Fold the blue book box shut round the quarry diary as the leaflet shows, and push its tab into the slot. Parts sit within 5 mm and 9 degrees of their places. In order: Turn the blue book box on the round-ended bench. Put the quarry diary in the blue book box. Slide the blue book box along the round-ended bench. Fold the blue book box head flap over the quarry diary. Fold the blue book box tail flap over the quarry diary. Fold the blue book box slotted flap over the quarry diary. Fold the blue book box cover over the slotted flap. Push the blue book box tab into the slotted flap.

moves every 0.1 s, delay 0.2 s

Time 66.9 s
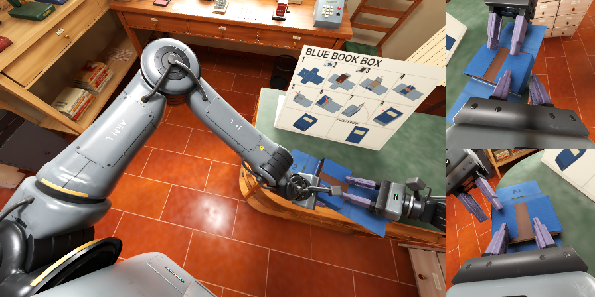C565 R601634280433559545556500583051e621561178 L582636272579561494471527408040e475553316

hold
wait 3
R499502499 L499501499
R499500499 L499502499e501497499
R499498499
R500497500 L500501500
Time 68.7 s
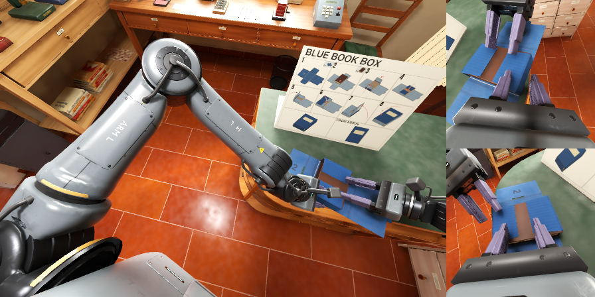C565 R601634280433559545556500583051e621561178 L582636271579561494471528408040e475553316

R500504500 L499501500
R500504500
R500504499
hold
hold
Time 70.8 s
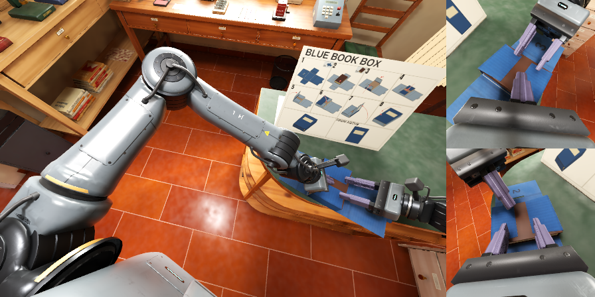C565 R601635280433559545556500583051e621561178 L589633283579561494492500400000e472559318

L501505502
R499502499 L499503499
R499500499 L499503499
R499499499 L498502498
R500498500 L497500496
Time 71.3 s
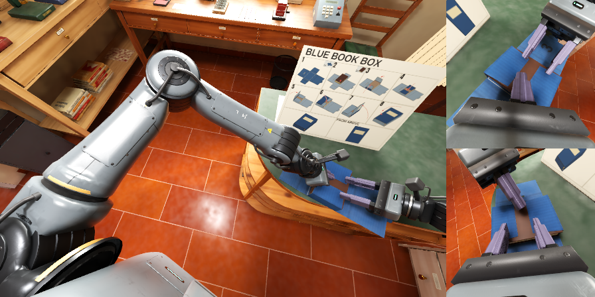C565 R601635280433559545556500583051e621561178 L592635288579561494492500400000e474559318

R500499500 L497500496
L498500496
L498501496
L497500495
L498500496
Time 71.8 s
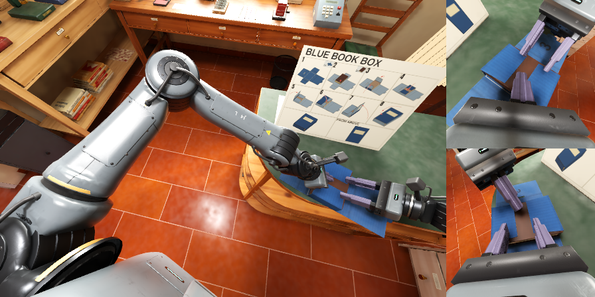C565 R601634280433559545556500583051e621561178 L591635286579561494493501400000e473560318

L499500498
L500500500
L501500502
L503499504
L503497505
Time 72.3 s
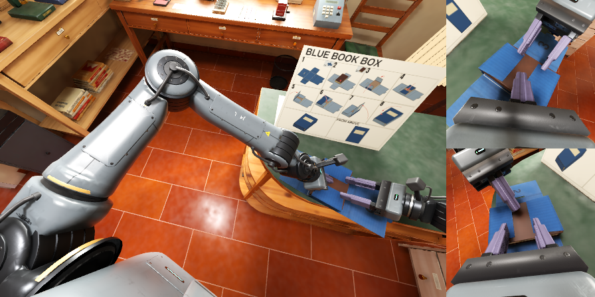C565 R601634280433559545556500583051e621561178 L591635285579561494492500400000e473559318

R500502500 L502494504
R500503500 L501493503
R500503500 L501495501
R500504500
hold
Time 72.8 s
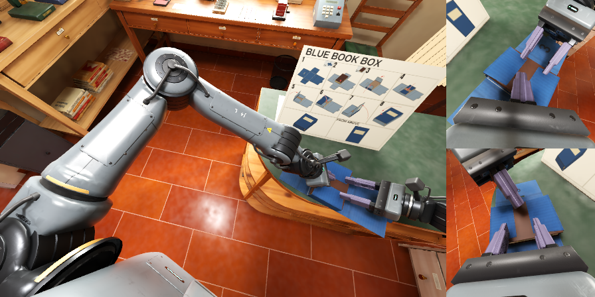C565 R601635280433559545556500583051e621561178 L592633287579561494492500400000e473558318

hold
hold
L499500500
hold
L499500500
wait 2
L491496502500496500500
L482493504500492500500
L473494506500488500500
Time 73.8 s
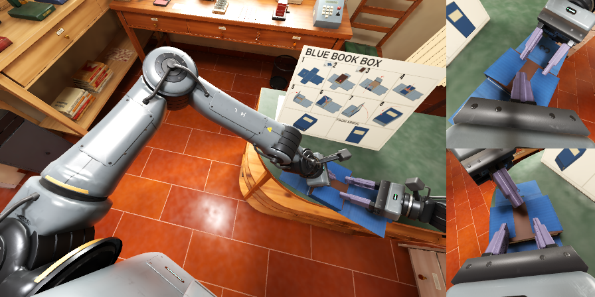C565 R601635280433559545556500583051e621561178 L592632287579561494492500400000e473558318

L466498508500485500500e483491507
L461501508500484501500
L460504509500483501500
L459507510500483500500
L459511509499483501500
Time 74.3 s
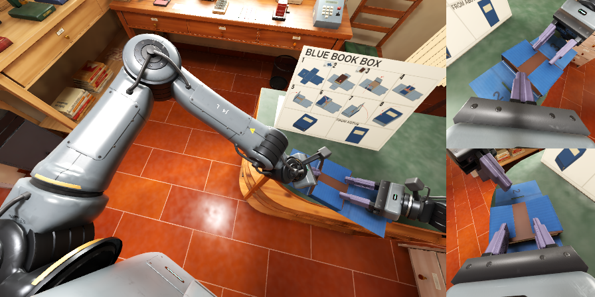C565 R601635280433559545556500583051e621561179 L576630291578561513516500401000e465554322

L462515508499484501500e498506502
L468518508500485501500e503510500
L477519505500489501500e506511499
L486517502500493501500
L493510502
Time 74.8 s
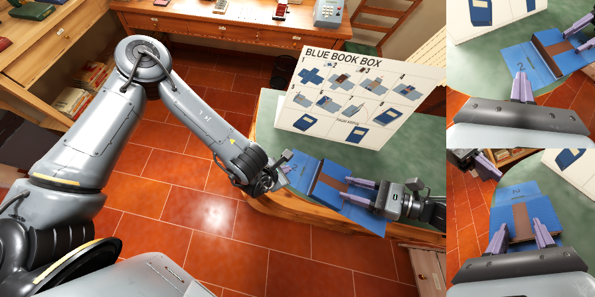C565 R601635280433559545556500583051e621561179 L555636296570562535545500411000e460557324

hold
hold
L500501499500500500500
hold
hold
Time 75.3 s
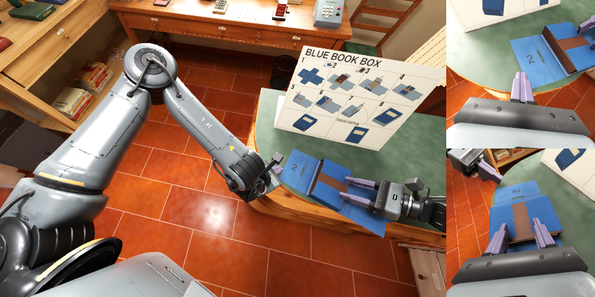C565 R601635280433559545556500583051e621561179 L552641297567563540551500414000e462560324

L499505499
L500509498
L500506499
L500503499
hold
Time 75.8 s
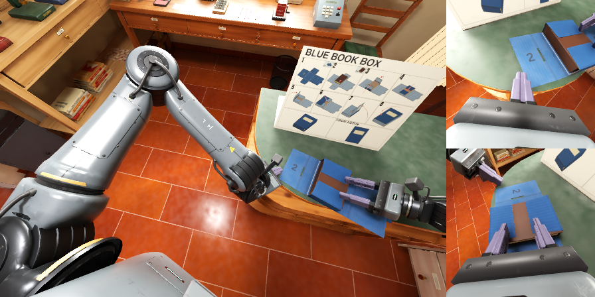C565 R601635280433559545556500583051e621561179 L552643297567562540551500414000e462561323

hold
L503501499
L506500500
L506501500
L504502500
L503502499
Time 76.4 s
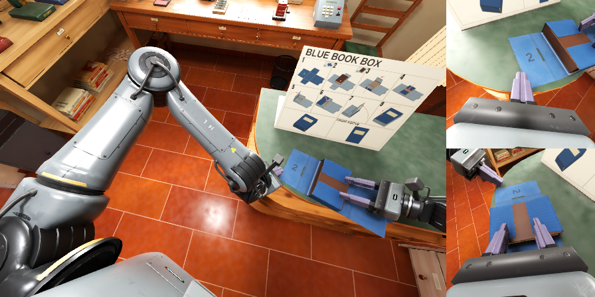C565 R601635280433559545556500583051e621561179 L552643296567563540550500414000e463561323

R500504498 L504502498
R502504497 L506501497
R504504496 L506501496
R503504496 L506499496
R502504497 L506496496
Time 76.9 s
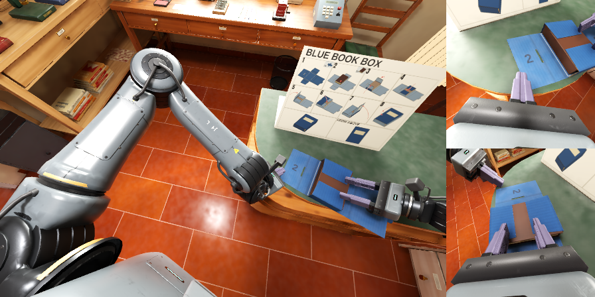C565 R601635280433559545556500583051e621561178 L554643296567563540551500414000e464562322

R502504497 L505491497
R501504498 L504486498
R501504498 L506482496
L509479494
R502504497 L513478491
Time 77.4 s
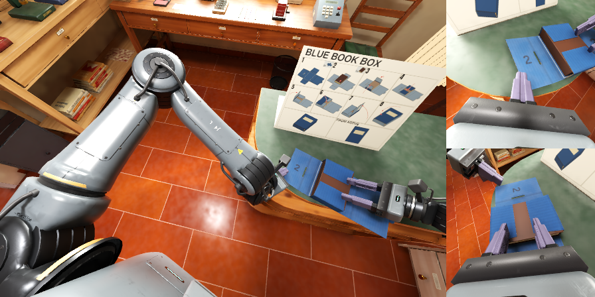C565 R602635279433559545556500583051e621561178 L556639295567563540551501414000e466561322

L515480490
L517483489
L515486491500500499530
L493490505
L469496521500500500540e464493517
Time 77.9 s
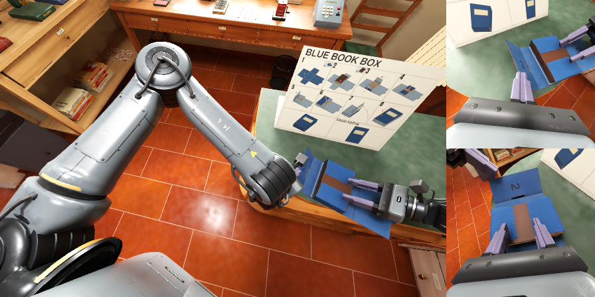C565 R603635279433559545556500583051e621561178 L562629292567563540551500414000e472556318

L460509527500500500540e456502521
L466522523500500500540e460512518
L478533514500500500540e469519511
L488536508500500500540
L494523504500500500532
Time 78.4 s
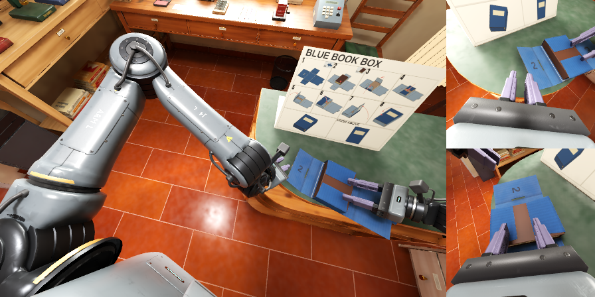C564 R603635279433559545556500583051e621561178 L550631300567563540551500414028e457557325

L497507501
hold
hold
hold
hold
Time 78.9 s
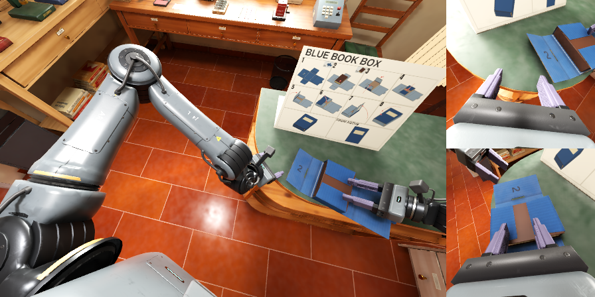C565 R603635279433559545556500583051e621561178 L547641302567562540551500414074e452562327

L500501500
L500501499
hold
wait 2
L502503496
L504506493500499500500
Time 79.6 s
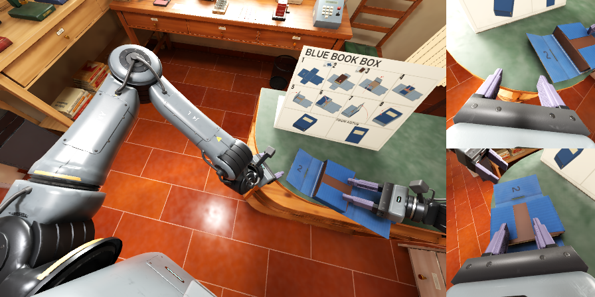C565 R603635279433559545556500583051e621561178 L547641302567562540551500414074e452563327

L505505493
L506500495
L507490495
L509481494
L514475491
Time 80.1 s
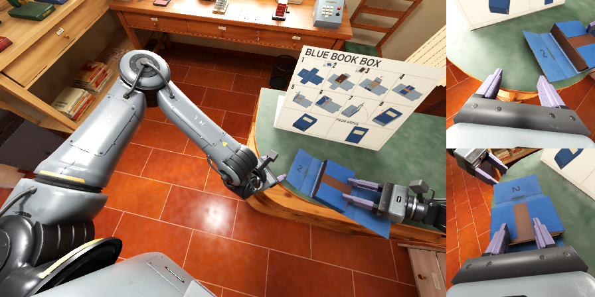C565 R603635279433559545556500583051e621561178 L549642299567562540552500414074e456565326

L519473488
L525474484e531484485
L529477482
L531484481
L531491480
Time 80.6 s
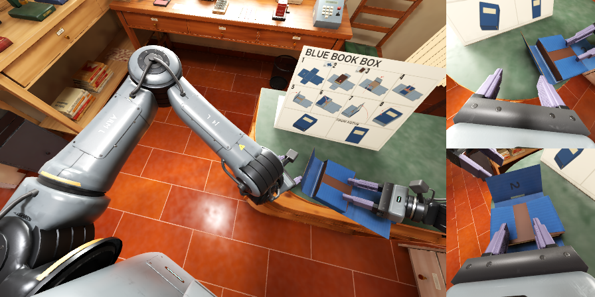C565 R603635279433559545556500583051e621561178 L557630295567562540552500414074e467559321

L533496479499498499500
L533501478496497498500
L526510482493494496500
L518517486491491494500
L510519490490491493500
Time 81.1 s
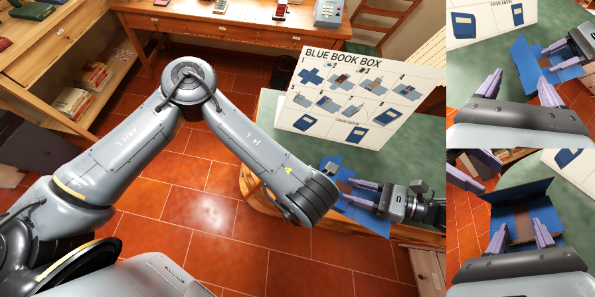C565 R603635279433559545556500583051e621561178 L577625283567563541554497416074e485558310

L505518493491492494478
L502516496495495497500
L501513498
L501509498
L500509499
